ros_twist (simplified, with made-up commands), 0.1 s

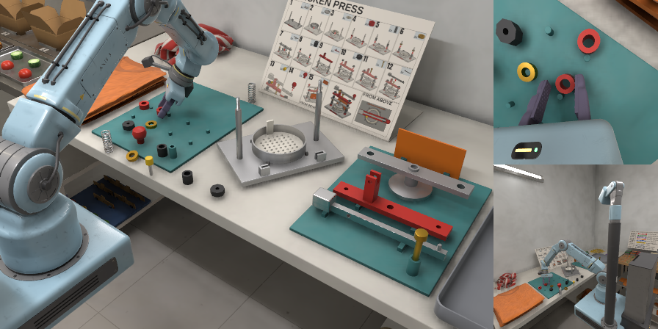R 574 204 875, -41 40 -82, 71 71 -1, 40. Base. Camera -251 -755 1580, 63 51 -59, 62 -78 -2

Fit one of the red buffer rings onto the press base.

twist: {linear: {x: -0.002, y: -0.005, z: -0.002}, angular: {x: 0.00, y: 0.00, z: 0.00}}
gripper: {position: 0.000}
cmd_vel: {linear: {x: 0.000, y: 0.000}, angular: {z: 0.00}}
